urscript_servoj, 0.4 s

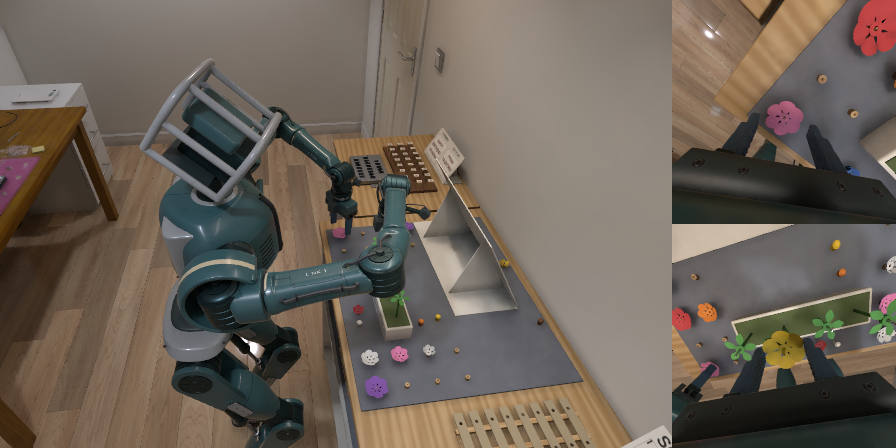R joints 100 5 -95 81 -79 87 -105, 454 46 172, 0 0 -100, 0 -100 0, 53. L joints 90 71 -106 123 -98 77 -97, 363 294 55, 0 0 -100, 50 -87 0, 66. Torso joints 384. Base. Camera 174 -807 1000, 12 76 -64, 99 -14 2
servoj([1.7423, 0.0934, -1.6603, 1.4064, -1.3863, 1.5262, -1.8383]) # right
rq_move(132) # right
servoj([1.5742, 1.2357, -1.8434, 2.1400, -1.7152, 1.3396, -1.6965]) # left
rq_move(101) # left
set_torso([0.384])
set_base([0.000, 0.000, 0.0000])

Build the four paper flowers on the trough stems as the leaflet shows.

servoj([1.7418, 0.0939, -1.6607, 1.4076, -1.3868, 1.5253, -1.8377]) # right
rq_move(98) # right
servoj([1.5467, 1.2239, -1.8542, 2.1278, -1.7409, 1.3123, -1.6902]) # left
set_base([0.000, 0.000, 0.0001])
